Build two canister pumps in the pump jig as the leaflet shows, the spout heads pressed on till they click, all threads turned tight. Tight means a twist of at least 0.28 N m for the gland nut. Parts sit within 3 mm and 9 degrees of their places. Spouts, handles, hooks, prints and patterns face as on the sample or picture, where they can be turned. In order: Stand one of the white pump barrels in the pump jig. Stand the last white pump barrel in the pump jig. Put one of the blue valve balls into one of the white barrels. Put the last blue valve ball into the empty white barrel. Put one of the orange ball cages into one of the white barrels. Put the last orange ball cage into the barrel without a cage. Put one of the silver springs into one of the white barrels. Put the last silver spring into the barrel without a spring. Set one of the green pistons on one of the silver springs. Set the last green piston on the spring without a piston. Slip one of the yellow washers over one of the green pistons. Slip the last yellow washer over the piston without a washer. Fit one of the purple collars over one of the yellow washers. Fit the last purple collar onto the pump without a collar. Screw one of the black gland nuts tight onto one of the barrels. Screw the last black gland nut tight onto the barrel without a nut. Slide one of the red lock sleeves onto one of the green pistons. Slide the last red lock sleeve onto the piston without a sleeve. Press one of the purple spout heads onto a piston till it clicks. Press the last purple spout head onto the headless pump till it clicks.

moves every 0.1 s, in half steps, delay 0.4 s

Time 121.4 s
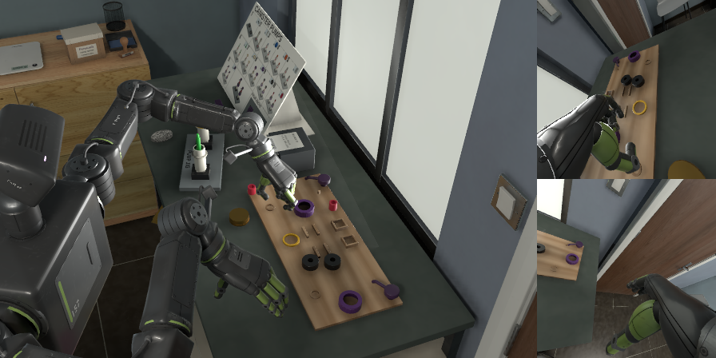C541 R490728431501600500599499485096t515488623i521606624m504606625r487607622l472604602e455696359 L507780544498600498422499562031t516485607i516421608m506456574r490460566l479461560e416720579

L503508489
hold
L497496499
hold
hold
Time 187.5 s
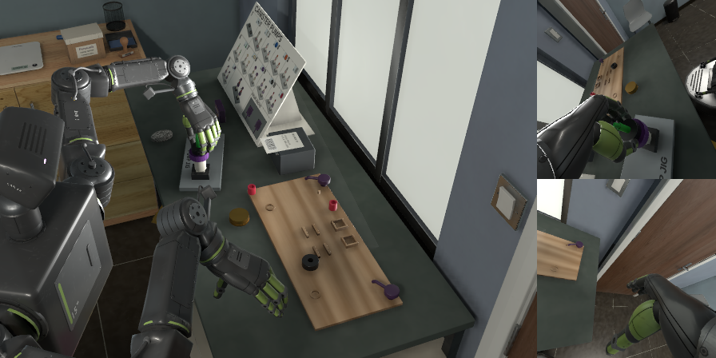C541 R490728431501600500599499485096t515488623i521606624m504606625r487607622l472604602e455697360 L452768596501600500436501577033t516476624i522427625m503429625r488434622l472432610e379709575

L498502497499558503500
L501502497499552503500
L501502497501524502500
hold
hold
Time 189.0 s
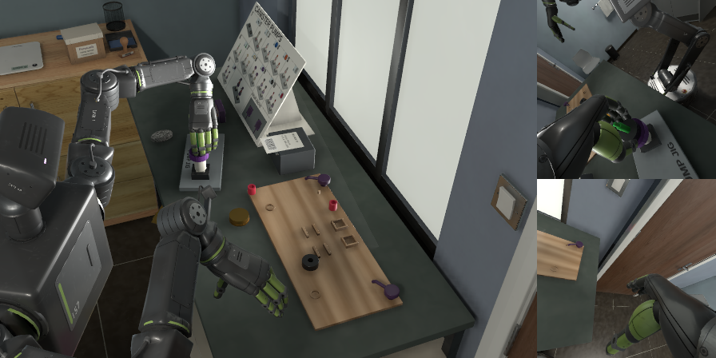C541 R490728431501600500599499485096t515488623i521606624m504606625r487607622l472604602e455697360 L452769596500600500497500600033t515476624i522427625m503429625r488434622l472432610e395713579

L501502497501548502500
hold
hold
Lt497461484m502512495
L493502497501504502500
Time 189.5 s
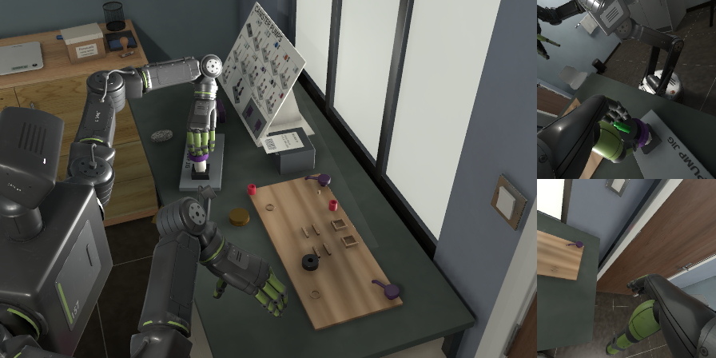C541 R490728431501600500599499485096t515488623i521606624m504606625r487607622l472604602e455697360 L452769596501600500516500599033t516476624i522427625m503429625r488434622l472432610e400714579

L496502498501524502500
L498502497501542502500t496461483
L498502497501532502500
hold
Lt493462484
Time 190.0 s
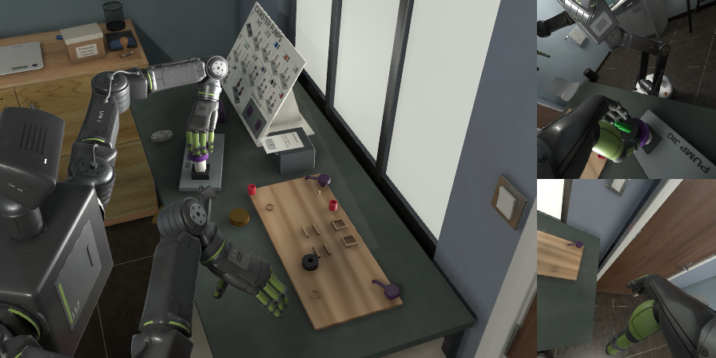C541 R490728431501600500599499485096t515488623i521606624m504606625r487607622l472604602e455697360 L452769596501600500530500595033t520476624i521427625m503430625r488434622l472432610e401714579

hold
L496500498501506502500
L496500498501518502500t491462484e510484496
L498502497500530500500
L497502495500524500500e513488499
Lt490462484
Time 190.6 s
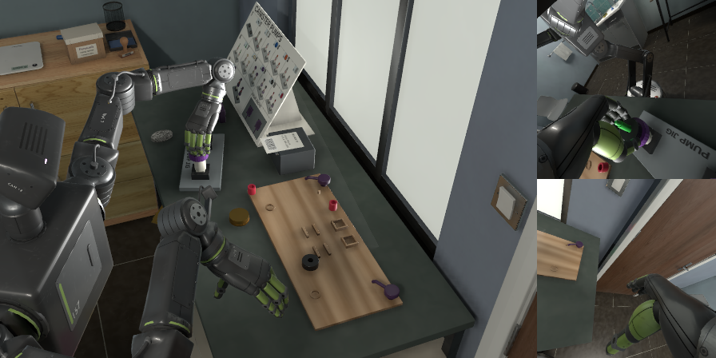C541 R490728431501600500599499485096t515488623i521606624m504606625r487607622l472604602e455697360 L452769596500600500547500588032t521476624i521427625m503430625r488434622l472432610e404715579

Lt489462483
hold
L496500498501502502500t488462483
L496498498501492502500
L496498498500484500500t492469489i500520495m502509497
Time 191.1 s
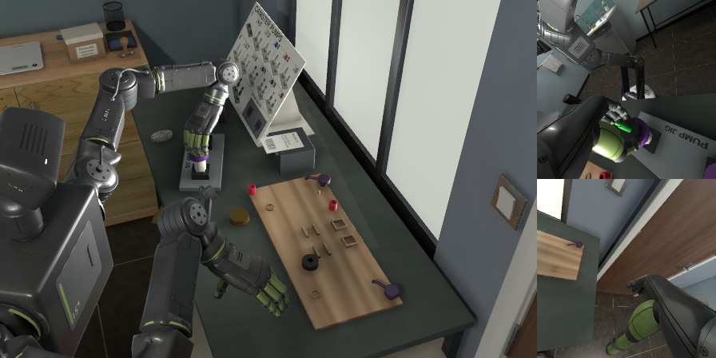C541 R490728431501600500599499485096t515488623i521606624m504606625r487607622l472604602e455697360 L452769595500600500559500581032t521476624i520427625m503431625r488434622l472432610e406712579

L496498498500490500500t496490498i500507499m501503499
Lt502501500i500499500m500499500r500499500l500499500
Lt502503500i500497500m500497500r500496500l500496500
Lt500504500i500495500m500495500r500494500l500494500
Lt496509500i500491500m500491500r500488500l500488500
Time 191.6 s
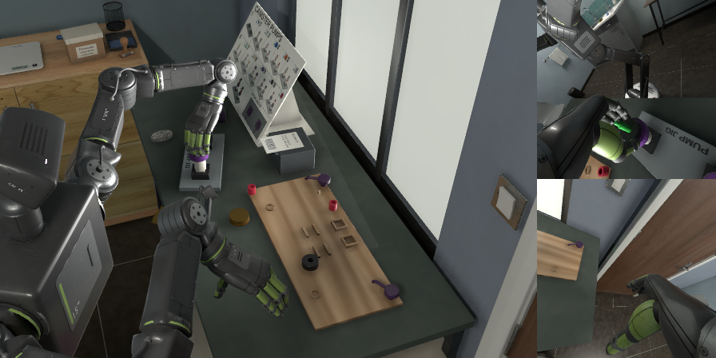C541 R490728431501600500599499485096t515488623i521606624m504606625r487607622l472604602e455697360 L452769596500600500551500586033t519476624i521427625m503430625r488434622l472432610e405711579

Lt495508500i500496500m501493500
Lt495504500i500501500m501496500
L497492499i500503500m501500500
L497474499t498499500
L496452498502498499500t499500500m500500501r500499500e501470497
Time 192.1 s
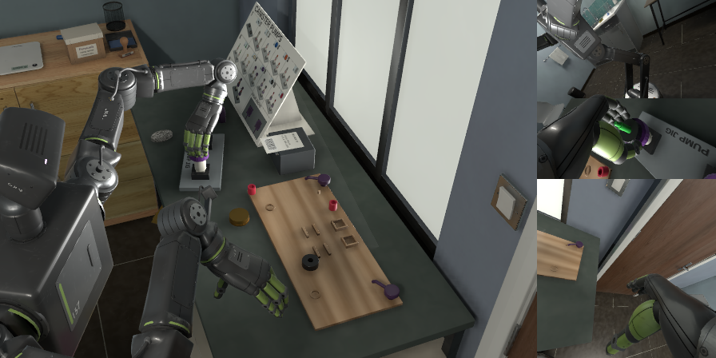C541 R490728431501600500599499485096t515488623i521606624m504606625r487607622l472604602e455697360 L452769595499600500552500585049t520484624i521419626m503422625r488424622l472422610e406711579

L500432493502496499500m500499500e506440491
L504420488500494500500e511426484
L524440466500486500500e515446486
L548478440500474500500e512480493
L560506426499468498500
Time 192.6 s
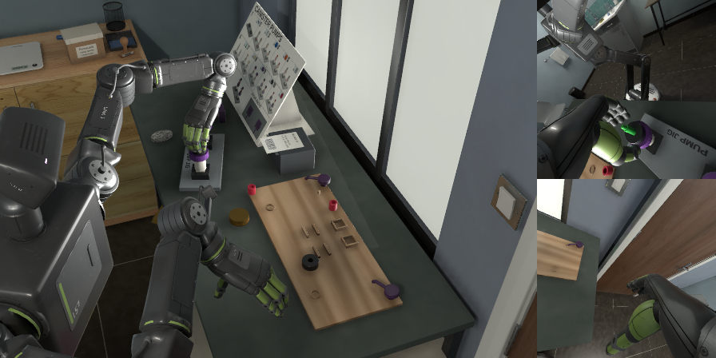C541 R490728431501600500599499485096t515488623i521606624m504606625r487607622l472604602e455697360 L452762596500600500551500586051t515486624i521421626m504421626r488420622l472418610e405709579

L561516423499466498500
L561520420499464498500
L560520418499462498500
L560522418500462500500
L560524418502464499500e520516502
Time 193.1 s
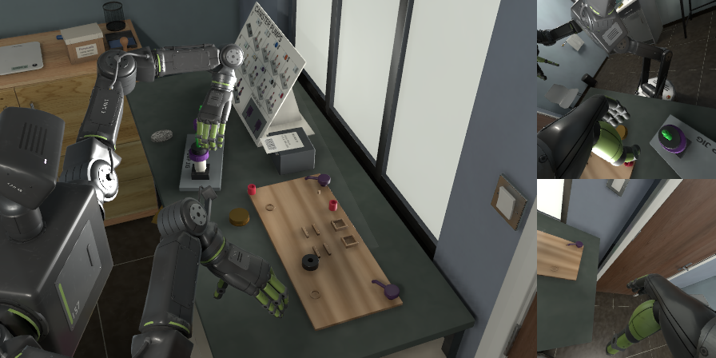C541 R490728431501600500599499485096t515488623i521606624m504606625r487607622l472604602e455697360 L463754582500600500533500594051t515486624i521421626m504420625r488420622l472418610e408698576

L561526420501464497500
L561526420498464497500
L561526420499464498500
L561528420501464497500
L561530420501464497500
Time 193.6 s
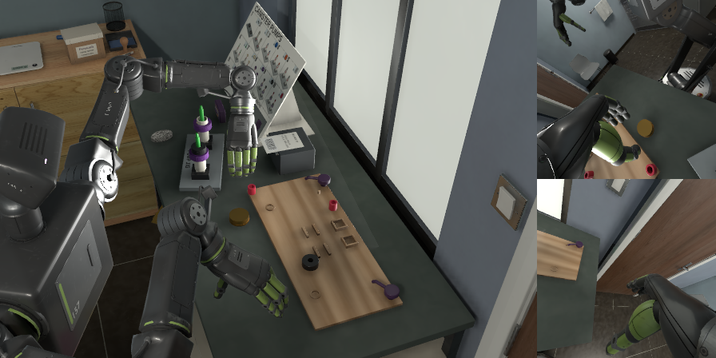C541 R490728431501600500599499485096t515488623i521606624m504606625r487607622l472604602e455697360 L479759563499600501503499600051t515486624i521421626m504420625r488420622l472418610e412702577

L561530423501464497500
L561530423501462497500
L562528422501462497500
L561530420501464497500
L561532420501466497500
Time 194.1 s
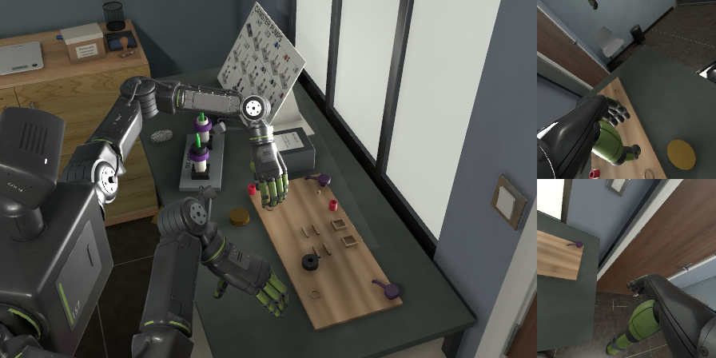C541 R490728431501600500599499485096t515488623i521606624m504606625r487607622l472604602e455697360 L498768541499600500467499594051t515486624i521421626m504420625r488420622l472418610e419717578

L558534422501466497500
L555536426501466497500
L546534437501470497500
L529530456501478497500
L516520476501486497500
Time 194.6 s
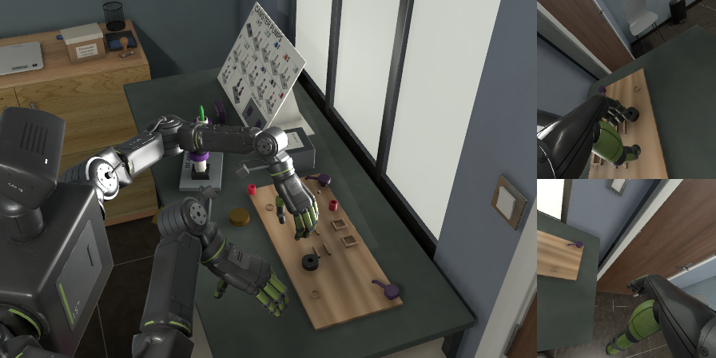C541 R490728431501600500599499485096t515488623i521606624m504606625r487607622l472604602e455697360 L516777520500600500437500578051t515486624i521421626m504420625r488420622l472418610e434742570

hold
hold
hold
L498498497
hold
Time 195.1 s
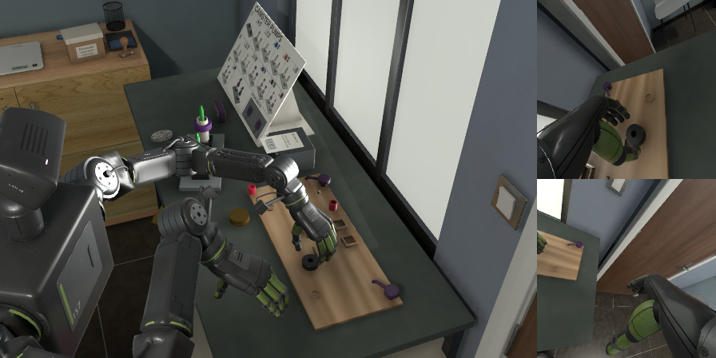C541 R490728431501600500599499485096t515488623i521606624m504606625r487607622l472604602e455697360 L525784508500600500422500562051t515486624i521421626m504420625r488420622l472418610e443752561

hold
Le504478510
Le503460517
L498496501e503456517
Le504458514
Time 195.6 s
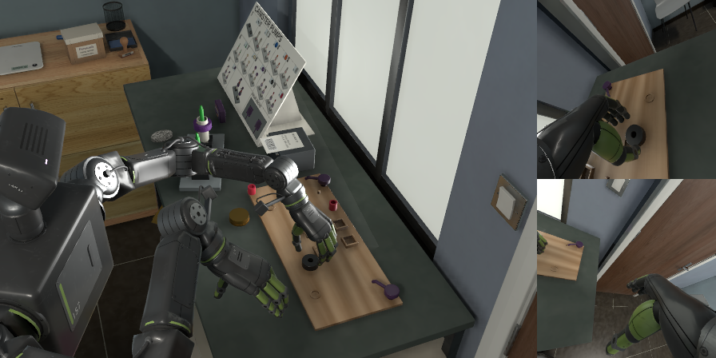C541 R490728431501600500599499485096t515488623i521606624m504606625r487607622l472604602e455697360 L525785508501600500422501562051t515486624i521421626m504420625r488420622l472418610e443752561

Le505460511
Le505462509
Le504466507
Le505470504
Le504474502
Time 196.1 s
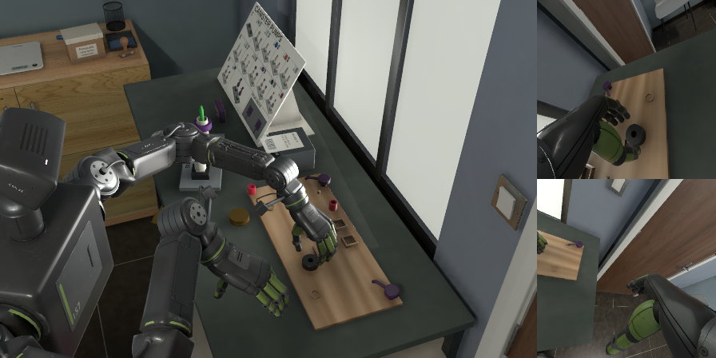C541 R490728431501600500599499485096t515488623i521606624m504606625r487607622l472604602e455697360 L525785508501600500422500562051t515486624i521421626m504420625r488420622l472418610e444743565

Le504472502
Le507472500
Le504470502
L497496499
hold
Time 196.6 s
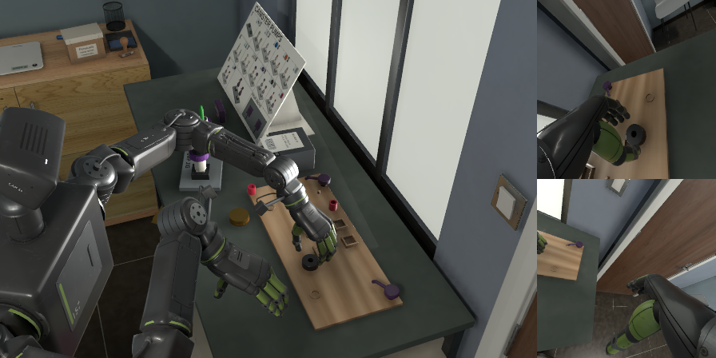C541 R490728431501600500599499485096t515488623i521606624m504606625r487607622l472604602e455697360 L525785508501600500422500562051t515486624i521421626m504420625r488420622l472418610e445733567

hold
hold
L497518499
L497534499
L499532498498500501500
L499518498t500495500i500505500m500505500r500505500l500503500
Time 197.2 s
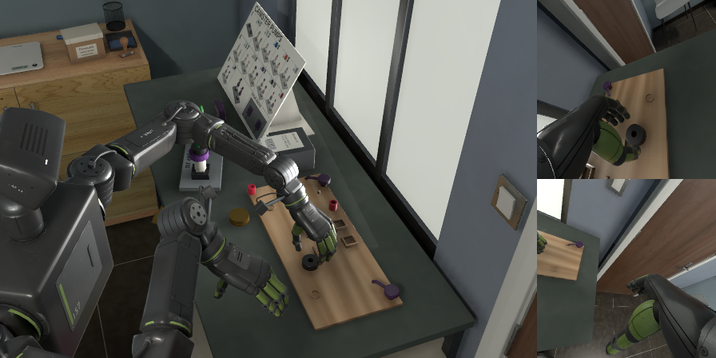C541 R490728431501600500599499485096t515488623i521606624m504606625r487607622l472604602e455697360 L525785508501600500422500562051t515486624i521421626m504420625r488420622l472418610e445728567

L496508498
L496502498t500495500i500505500m500505500r500506500l500503500
Lt500496500i500506500m500505500r500506500l500504500
L499498498t500496500i500506500m500505500r500506500
Li500506500m500505500r500506500l500503500
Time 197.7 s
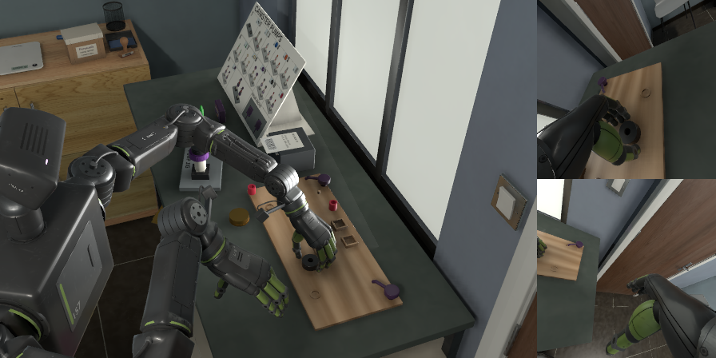C541 R490728431501600500599499485096t515488623i521606624m504606625r487607622l472604602e455697360 L526791509500600499422500562046t515484624i521423626m504422625r488422622l472420610e446730567

Lt500499500i500502500m499500500r500505500l500507500
Lt500493499i500503499m500500499l500507500
L496496500t501487497i500505498m500501499
L492480510502492499500t501484497i500507498m501503499
L485464521502484499500t501487497i500508498m500504499
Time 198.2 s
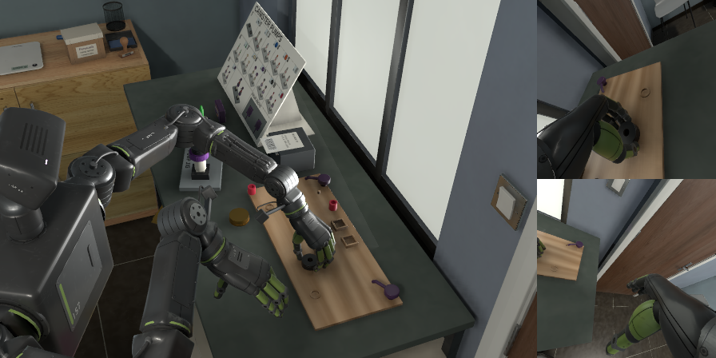C541 R490728431501600500599499485096t515488623i521606624m504606625r487607622l472604602e455697360 L525792508500600499422501562037t515481625i521430626m504429625r488431622l472425610e446730567

L474458542502474499500t501487498i499510498m500506499r500501500l501501500
L461460559501466497500
L458462566501464497500
L457464568500462500500
L459466567502462499500
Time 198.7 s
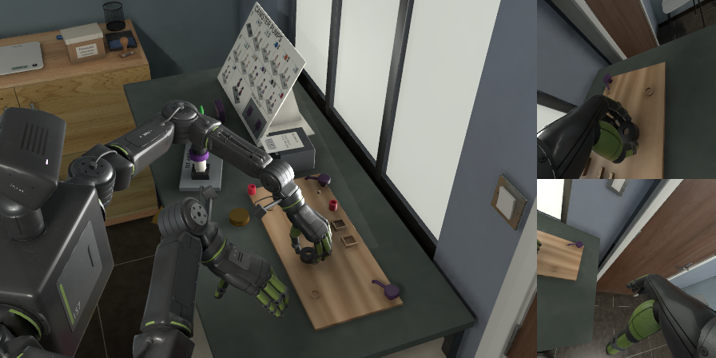C541 R490728431501600500599499485096t515488623i521606624m504606625r487607622l472604602e455697360 L523787512500600500417500556035t515478624i521429625m504427625r488434622l472431610e443728569

L459468567502462499500
L459468567502464499500
L457468568502464499500
L456470567502462499500
L457470568502462499500e441490508
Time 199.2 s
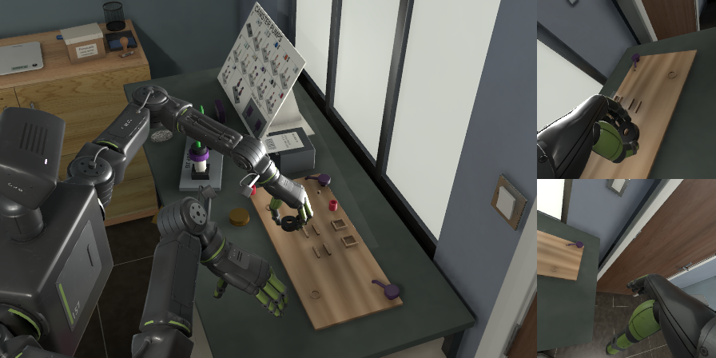C541 R490728431501600500599499485096t515488623i521606624m504606625r487607622l472604602e455697360 L513779529502600501404502526035t515479624i521430625m504428625r488435622l473432610e425722577

L457470568502462499500e442496505
L457472568502464499500
L457472568504464500500
L457472568504462500500
L457474568502462499500
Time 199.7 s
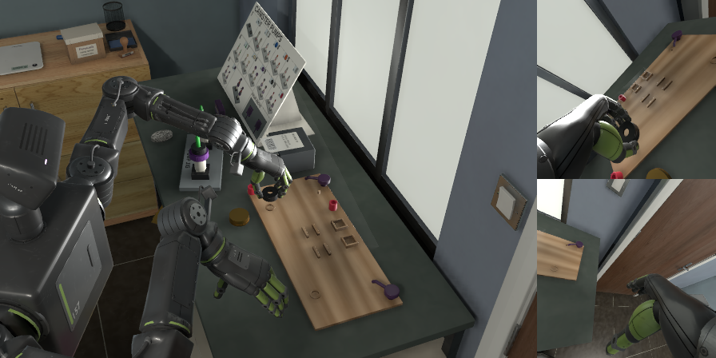C541 R490728431501600500599499485096t515488623i521606624m504606625r487607622l472604602e455697360 L500770550503600503401503487035t515479624i521430625m504428625r488435622l473432610e408718580

L457474568502464499500
L457472571503462501500
L457472571503462501500
L457476568503464501500e469502496
L457476568503464501500
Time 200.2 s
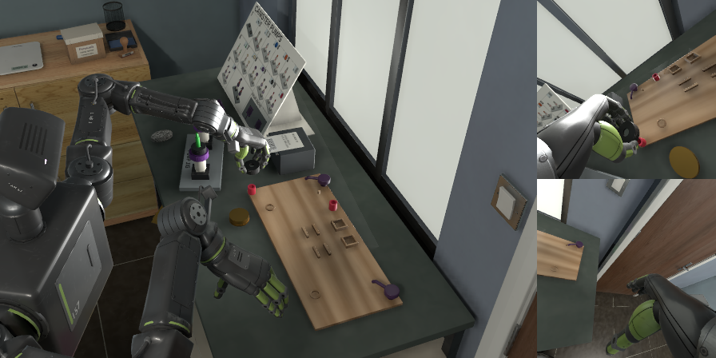C541 R490728431501600500599499485096t515488623i521606624m504606625r487607622l472604602e455697360 L489763569502600506412505453035t515479624i521430625m504428625r488435622l473432610e394715579

L457476568503462501500
L457476571503462501500
L457478571503462501500
L457478571503462501500
L457480571503462501500
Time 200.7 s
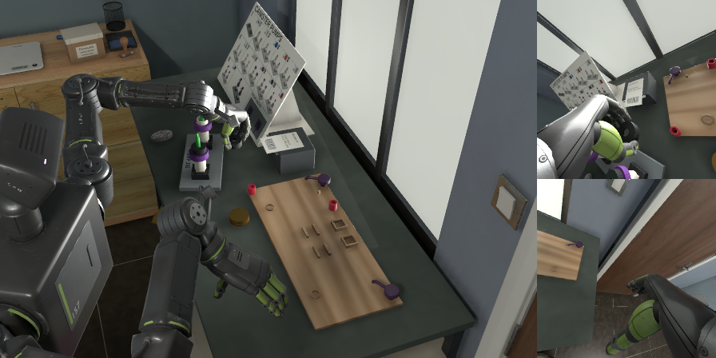C541 R490728431501600500599499485096t515488623i521606624m504606625r487607622l472604602e455697360 L477757589500600508434505425035t515479624i521430625m504428625r488435622l473432610e385715577

L457482571504462502500e500498500
L459482570504464502500e503500501
L459486570503464501500e506500501
L457494571503462501500
L461504566503464501500
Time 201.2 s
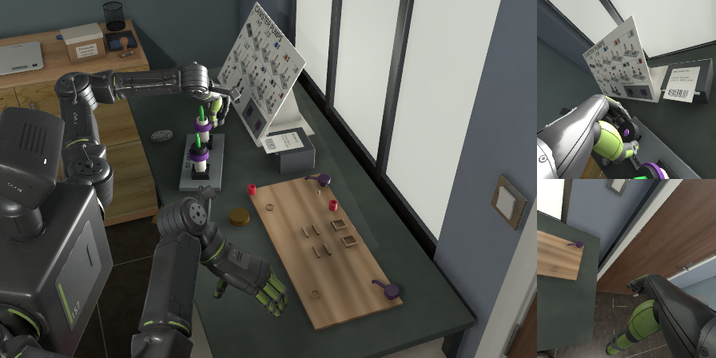C541 R490728431501600500599499485096t515488623i521606624m504606625r487607622l472604602e455697360 L465752609496600508465506406035t515479624i521430625m504428625r488435622l473432610e381713576

L472520543504476502500
L484532519503486501500
L495522503
L497506499
hold
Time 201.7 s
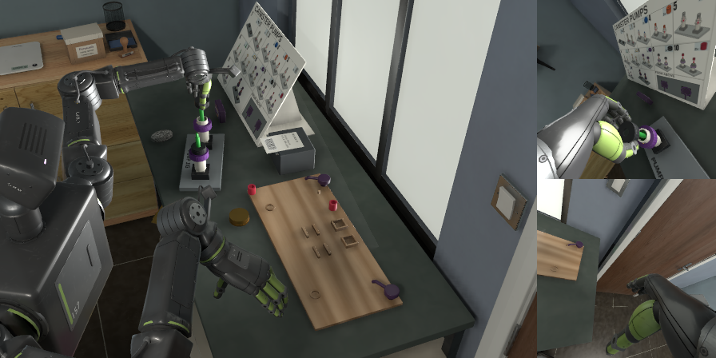C541 R490728431501600500599499485096t515488623i521606624m504606625r487607622l472604602e455697360 L454752628492599508498508400035t515479624i521430625m504428625r488435622l473432610e383712577

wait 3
L501498497
hold
L501496497
hold
hold
L499498498t502486497i500508499m500504499
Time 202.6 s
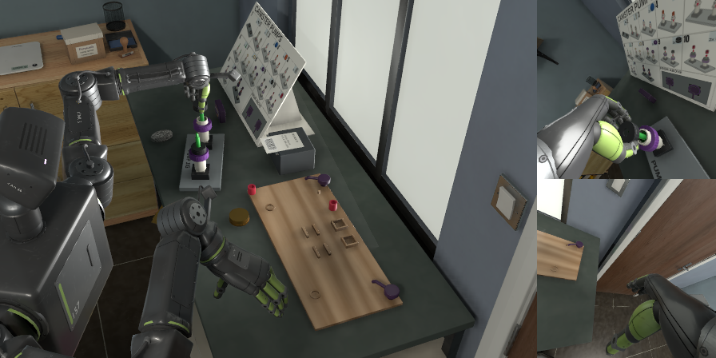C541 R490728431501600500599499485096t515488623i521606624m504606625r487607622l472604602e455697360 L453756630492599508502508400035t515479624i521430625m504428625r488435622l473432610e383712577

L500500500499500503500
L501502502499500506500
L503506501501498509500
L502508496508498514500
L502510496513500513500
L501512494510502508500
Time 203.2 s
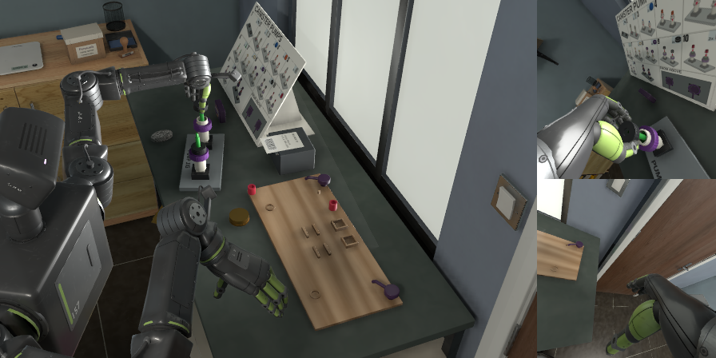C541 R490728431501600500599499485096t515488623i521606624m504606625r487607622l472604602e455697360 L453756630490599508502508400035t516479624i521429626m503428625r488435622l473432610e384712577

L498510497
L496506500
L496504500
L494504501
L496504500
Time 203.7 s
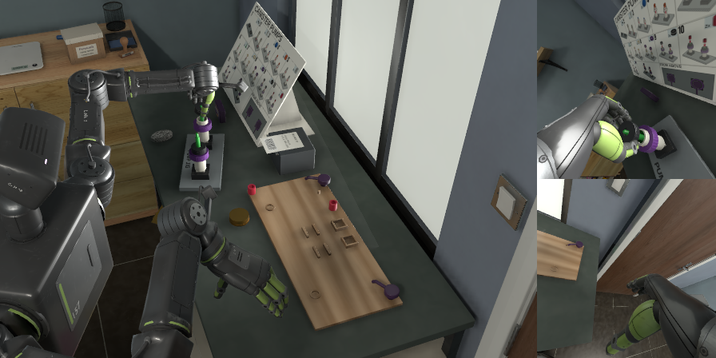C541 R490728431501600500599499485096t515488623i521606624m504606625r487607622l472604602e455697360 L454760630481597514501515401035t516479624i521429626m503428625r488435622l473432610e388712578

L497502499
L497502499495500496500
L499502498486500485500
L499500498485498483500
L499498498492500491500
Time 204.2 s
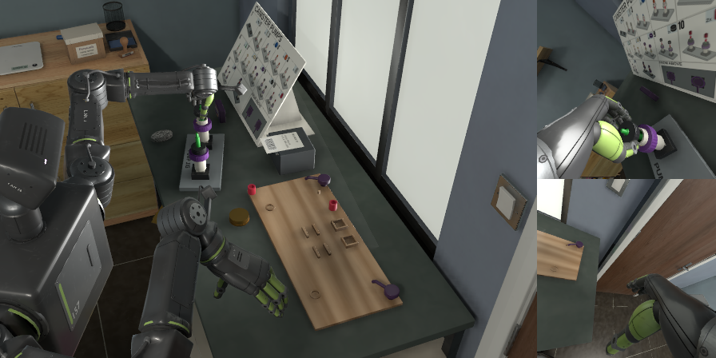C541 R490728431501600500599499485096t515488623i521606624m504606625r487607622l472604602e455697360 L453762631481597514501515401035t516479624i521429626m503428625r488435622l473432610e388712578

hold
Lt500487498i500509498
hold
L496502498495500496500t500485496i500510497m501505498
L494514499488500488500t500484496
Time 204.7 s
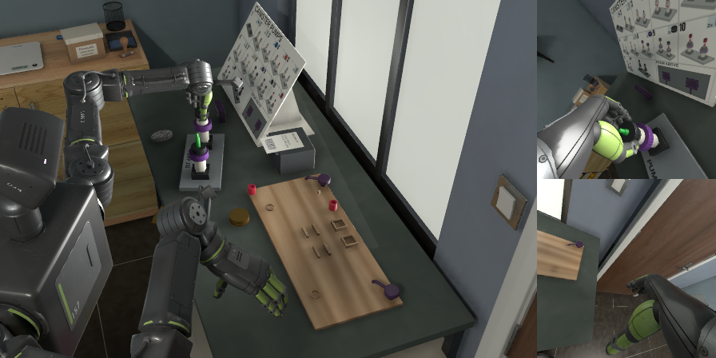C541 R490728431501600500599499485096t515488623i521606624m504606625r487607622l472604602e455697360 L453763631490599506502506400035t516479624i521429626m503428625r488435622l473432610e385712577

L494520501487500487500t501482496i499512498m501507499r500502500l500502500
L496518500493500493500m500507499
L499512498498520497500
L500506496500558500500e458506488
L496504493498584501500
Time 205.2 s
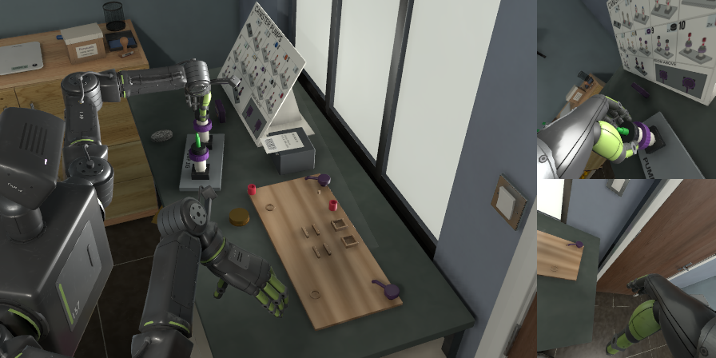C541 R490728431501600500599499485096t515488623i521606624m504606625r487607622l472604602e455697360 L453765630495600500502501400035t515479624i522430625m504428625r488435622l473432610e384713577

L494504494498590501500
L495506496498588501500
L495506496498586501500
L495506496498584501500
L493506497498584501500
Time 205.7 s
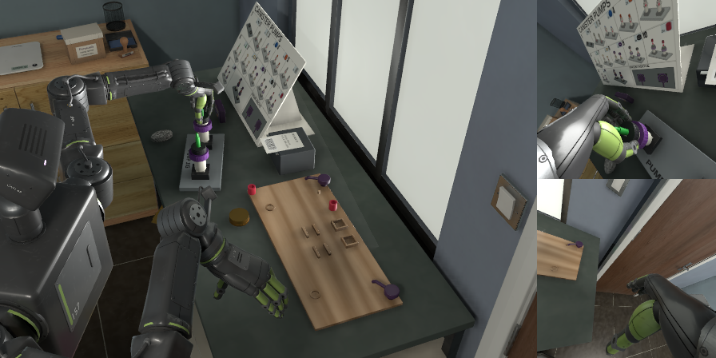C541 R490728431501600500599499485096t515488623i521606624m504606625r487607622l472604602e455697360 L453767630497600500458499409034t516479624i521430626m503429626r488437622l473434610e376714575

L493506497498582501500
L493506497499586503500
L493506497499592503500
L494506499498594501500
L493506500498592501500t500484496i499510497
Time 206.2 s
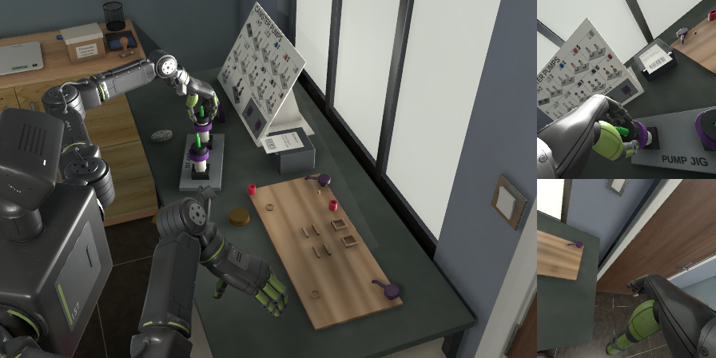C541 R490728431501600500599499485096t515488623i521606624m504606625r487607622l472604602e455697360 L452767629498600502406499466034t516479624i521430626m503429625r488437622l473434610e372720573

L494504499501564502500t500493499i500505499m500503499
L497504499501528502500t500501500i500499500m500499500
L497504499499508503500t500502500i500497500m500497500r500497500l500497500
Lt500504500i500495500m500495500r500495500l500495500
L498500497t499508500i500489500m500491500r500486500l500487500
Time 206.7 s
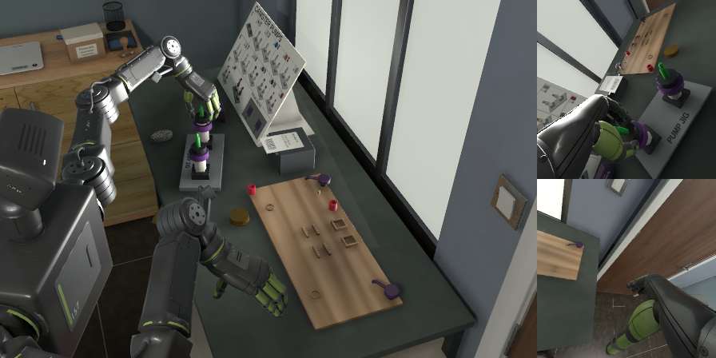C541 R490728431501600500599499485096t515488623i521606624m504606625r487607622l472604602e455697360 L452767630501600503411500545035t516479624i521430626m503429625r488437622l473434610e391724579

Lt499506500i500492500m501494500r500486500l500487500
Lt499502500i500496500m501497500
Lt499499500i500501499
Lm500501500
L498496497i500501500
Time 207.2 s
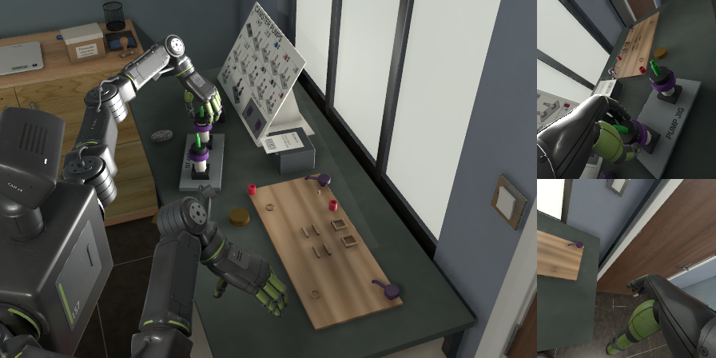C541 R490728431501600500599499485096t515488623i521606624m504606625r487607622l472604602e455697360 L452768630500600503414499551049t516486624i521421626m503421625r488427622l473425610e397723579

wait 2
L498496497502462499500
L499496498502424499500
L496494498500408496500
L497492499500406496500
L499494498500410496500
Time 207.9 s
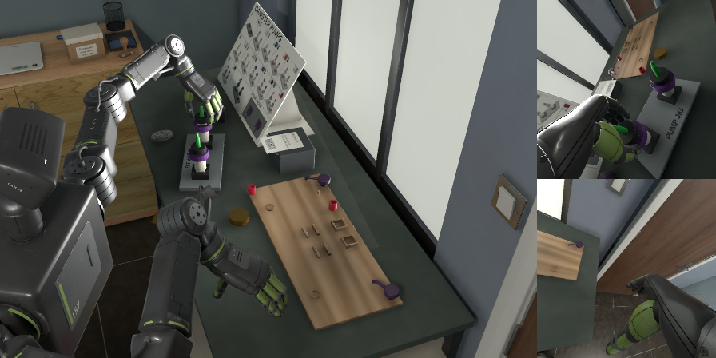C541 R490728431501600500599499485096t515488623i521606624m504606625r487607622l472604602e455697360 L451768630500600503414499551050t515486624i521421626m504421625r488420622l473419610e396723579

L502496499501418497500
L502496499501420497500
L502496499501422497500
L501496497501422497500e504468500
L501496497501422497500
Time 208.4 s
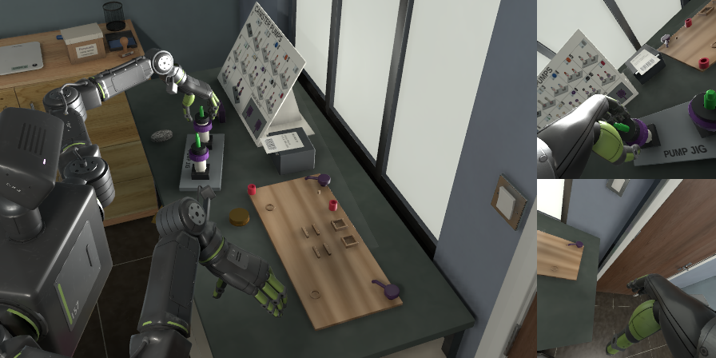C541 R490728431501600500599499485096t515488623i521606624m504606625r487607622l472604602e455697360 L451767630499600502406500467050t515486624i521421626m504421625r488420622l473419610e373721574

L502496499500418496500
L502496499501414497500
L502496499501408497500e559500520
L500496500499404498500
L500496500499402498500
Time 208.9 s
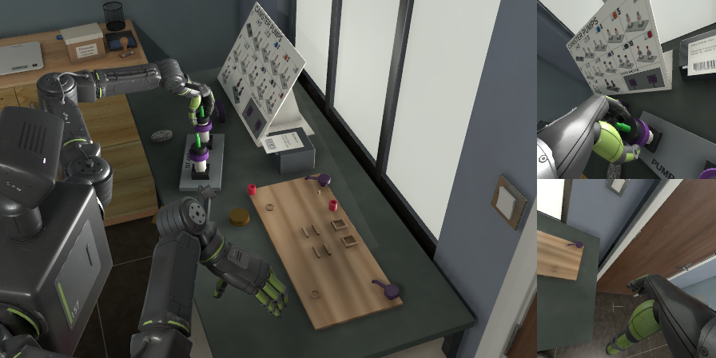C541 R490728431501600500599499485096t515488623i521606624m504606625r487607622l472604602e455697360 L451767630500600501452501412050t515486624i521421626m504421625r488420622l473419610e371710572

L500498500500402500500
L501498497500406500500t500498500i500503500m500502500r500503500
L501498497498416501500t500495500i500505500m500505500r500505500l500503500
L498498497497428499500i500506500m500505500r500505500
L498498497500450500500t500495500i500506500m500505500r500506500
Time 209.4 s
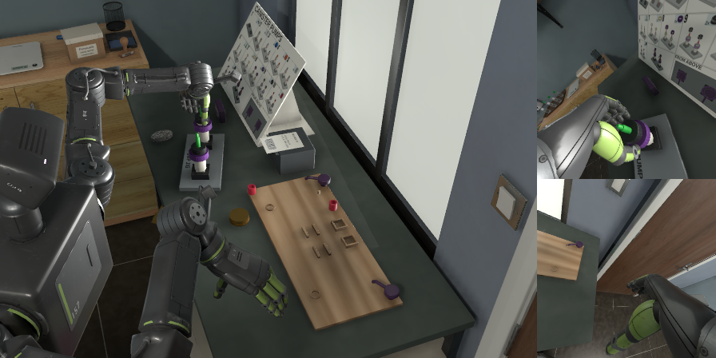C541 R490728431501600500599499485096t515488623i521606624m504606625r487607622l472604602e455697360 L452767630501600501538501407050t515486624i521421626m504421625r488420622l473419610e387710577

L498498497500476500500t500496500i500506500m500505500r500506500l500503500
L496498498500490500500t499500500i500501500m500505500r500506500
Lt500501500m500502500r500506500l500503500
L499498498500530500500t501494499i500505499l500509500
L500498500500574500500t502486497i499508498m500502499e434482500
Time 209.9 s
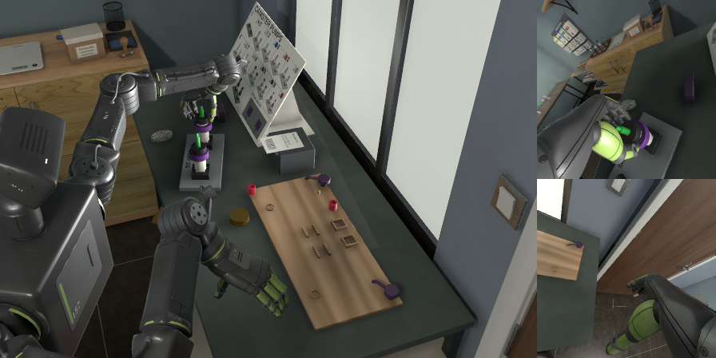C541 R490728431501600500599499485096t515488623i521606624m504606625r487607622l472604602e455697360 L452767630500600500586500449039t515481624i521427626m504427625r488427622l473422610e406715579

L497498499497596499500t501483497i499509498
L496498498497602499500i499510498m500503499
L496498498500602500500t499484497i500511498m500504499
L496498498500602500500e416492481
L499498498498602501500i500512497
